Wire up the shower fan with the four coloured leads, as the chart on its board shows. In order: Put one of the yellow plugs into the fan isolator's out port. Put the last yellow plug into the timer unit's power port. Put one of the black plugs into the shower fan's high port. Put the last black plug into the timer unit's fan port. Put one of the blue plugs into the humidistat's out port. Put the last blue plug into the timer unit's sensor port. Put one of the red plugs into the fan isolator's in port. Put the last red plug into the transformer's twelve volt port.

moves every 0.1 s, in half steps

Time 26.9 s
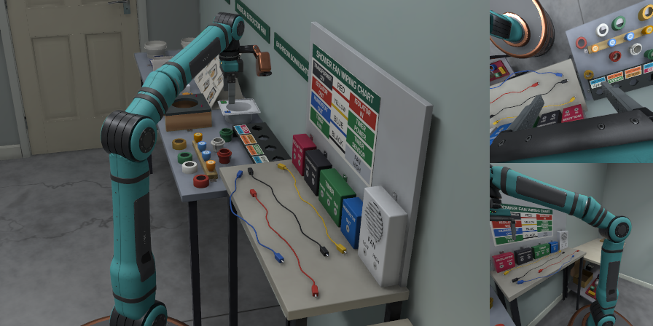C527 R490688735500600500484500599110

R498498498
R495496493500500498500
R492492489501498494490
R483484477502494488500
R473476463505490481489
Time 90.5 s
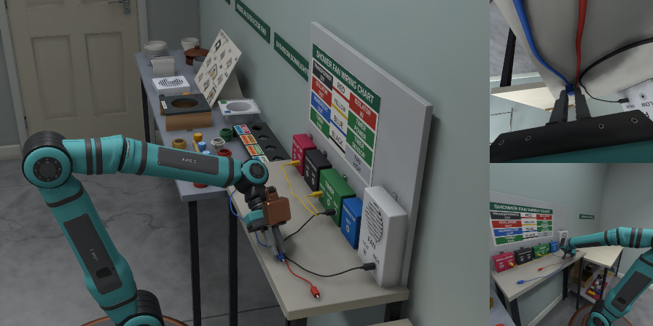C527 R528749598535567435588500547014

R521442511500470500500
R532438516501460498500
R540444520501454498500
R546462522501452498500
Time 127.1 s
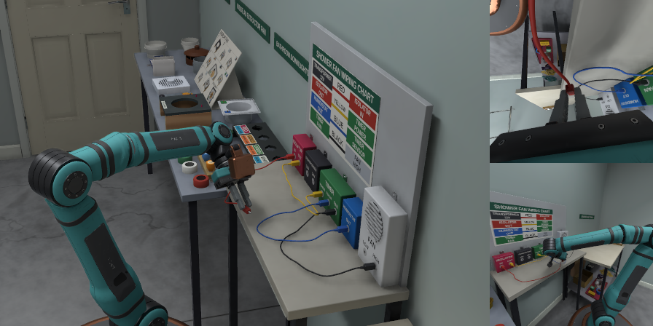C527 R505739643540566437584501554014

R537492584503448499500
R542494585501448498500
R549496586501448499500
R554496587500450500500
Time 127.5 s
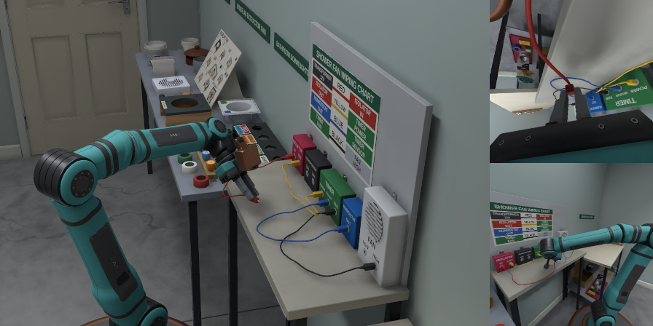C527 R512738658558567453563500578014

R562498589500450500500
R566498590502448499500
R569498591502448499500
R569498590502448499500
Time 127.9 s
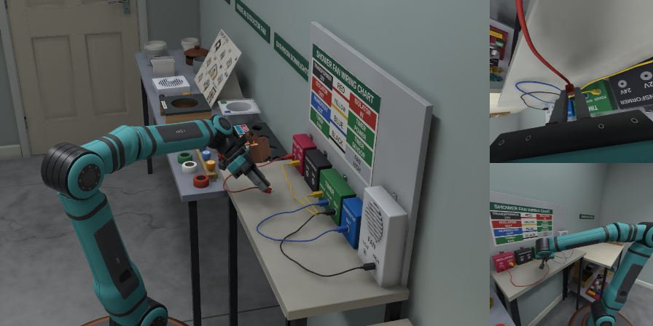C527 R522738672568567471539500592014

R569498590502448499500
R569498590502448499500
R570498591502448499500
R568500589502450498500
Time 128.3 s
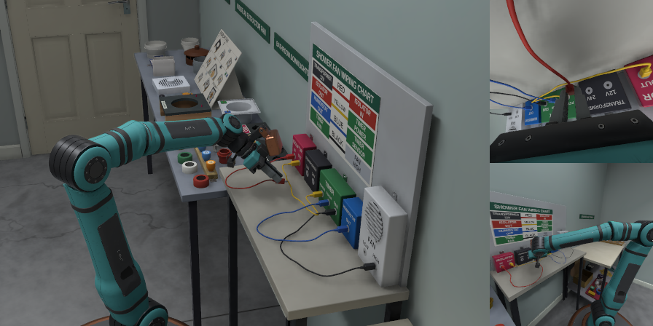C527 R533738687573567491511500599014

R562506581502450498500
R553510572502454498500
R543516557502458498500
R535518541502466500500
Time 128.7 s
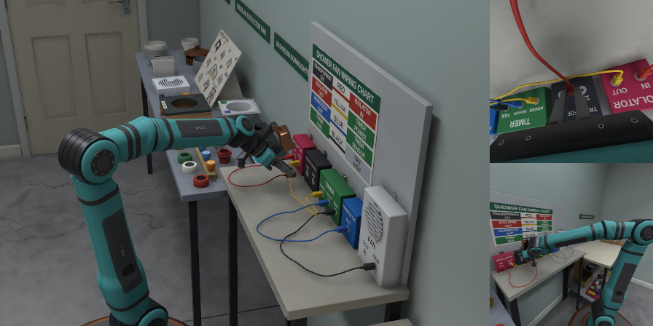C527 R542740700574567511485500599014

R529516526502476500500
R524510515
R515504508500494500500
hold
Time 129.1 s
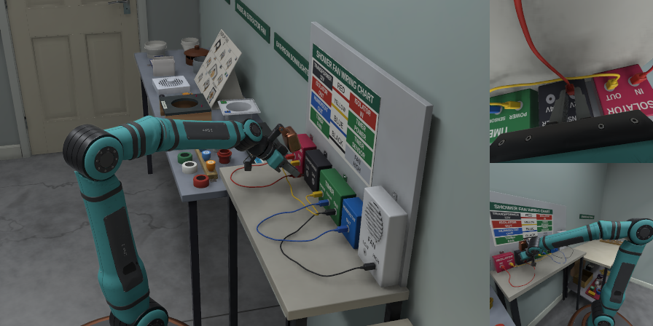C527 R546742703572567519475500597014

hold
hold
R504496499501500498500
R510496503501500496500
R515496504
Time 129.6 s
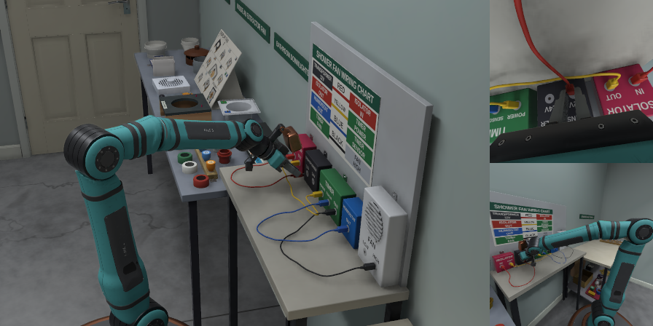C527 R547742704572567519475500597014

R519498505
R522500504
R522500504
R524500504
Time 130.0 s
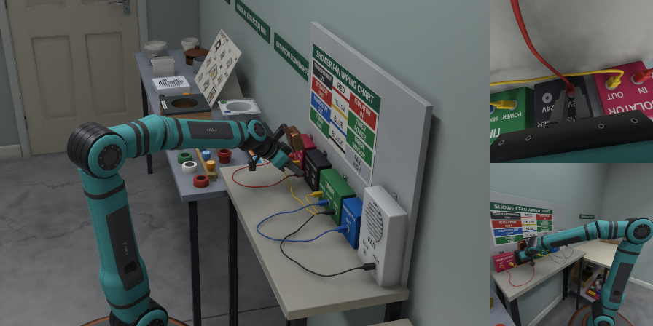C527 R550742704572566519475500597014

R530500506
R531502508501500496500
R533502509
R535502509
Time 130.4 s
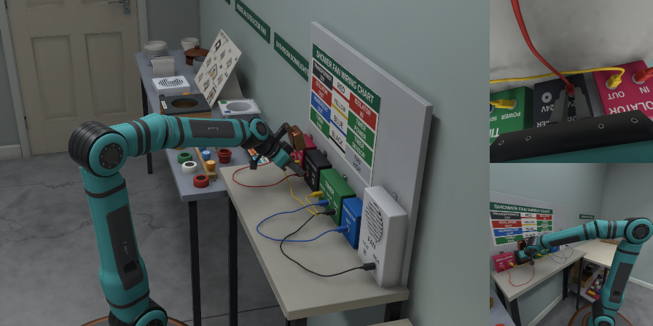C527 R551742704571568518475500597014

R535504509
hold
hold
R514502503
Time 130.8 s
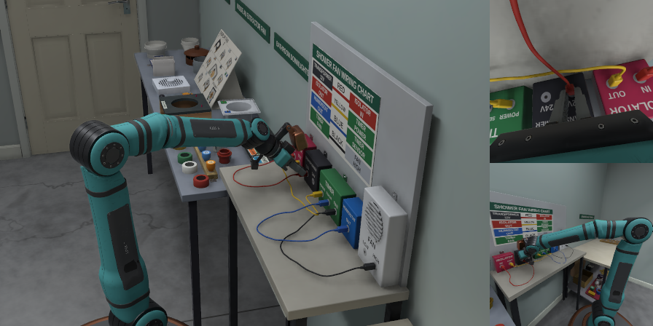C527 R551742705571568518475500597014

R502500500
R496498499
R497498497
hold
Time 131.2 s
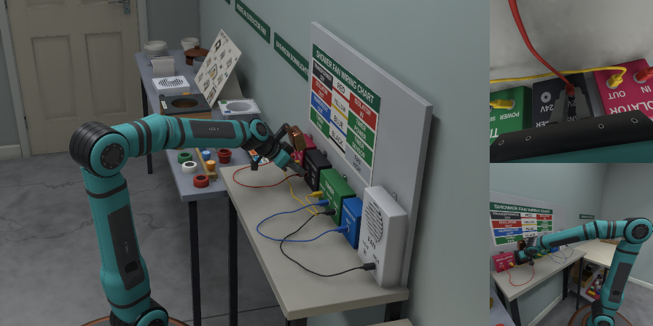C527 R551742705573566519475500597014

hold
R499498498500500498518
hold
hold
hold
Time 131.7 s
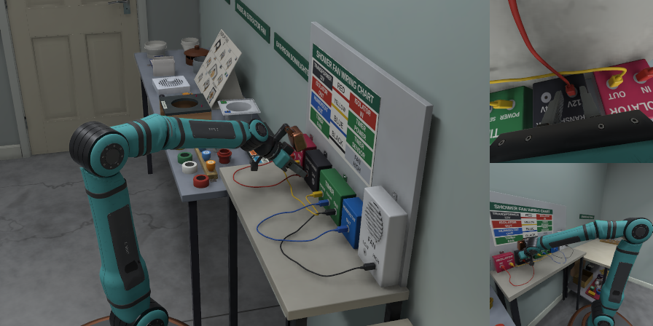C527 R551742705573566519475500597032

R497496497
R489490493
R477484484500500500503
R457470466
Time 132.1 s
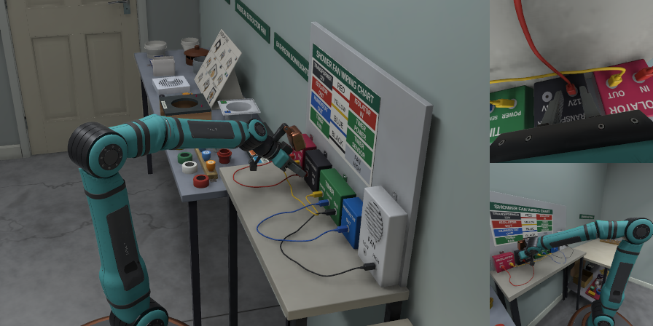C527 R550741704573566519475500597035

R440460445500500500506
R427452423
R421452407500500500507
R419452397
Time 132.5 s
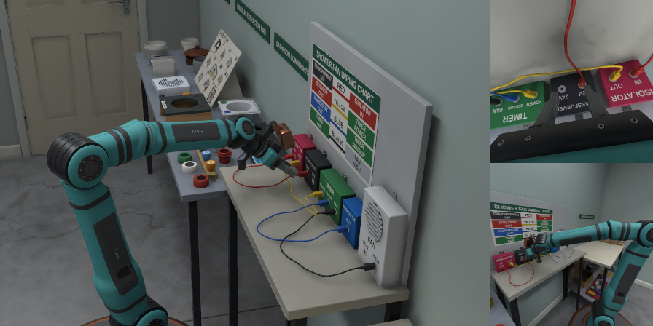C527 R540735694573566519475500597048

R420452395500500502507
R421454397
R426458402499500502504
R435464415
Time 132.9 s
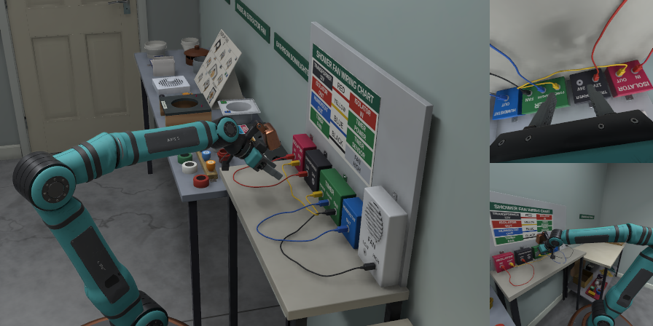C527 R527728677573566519475500597059

R446470430499500502500
R461476451
R473484468
R486492484
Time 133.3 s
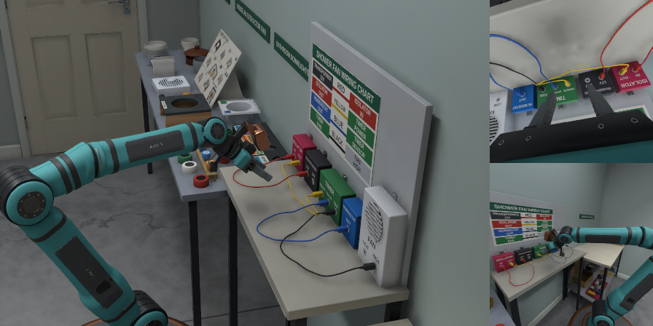C527 R520724668572566519475500597059

hold
hold
hold
hold
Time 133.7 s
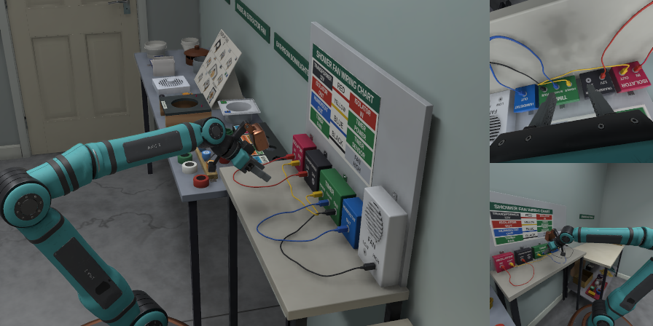C527 R519723666572567519475500597059

hold
R498498499
hold
hold
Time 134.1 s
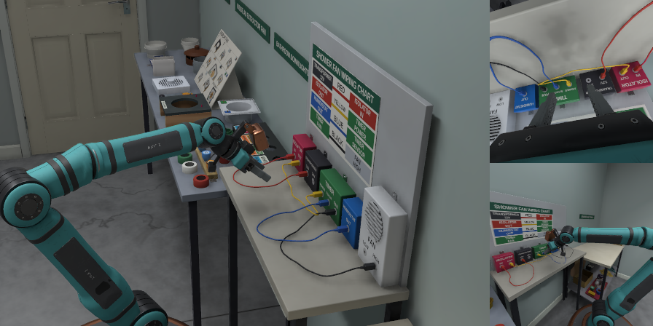C527 R519723666572567519475500597059

hold
hold
hold
hold
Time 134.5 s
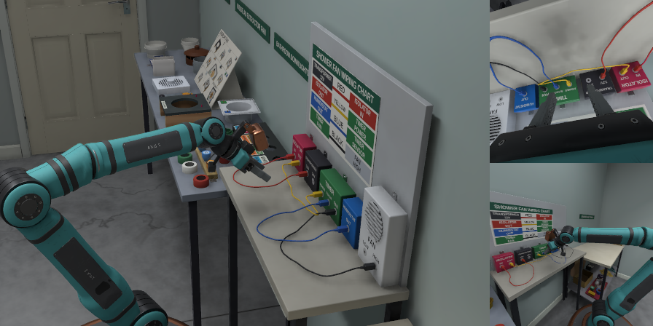C527 R519723666572567519475500597059

done
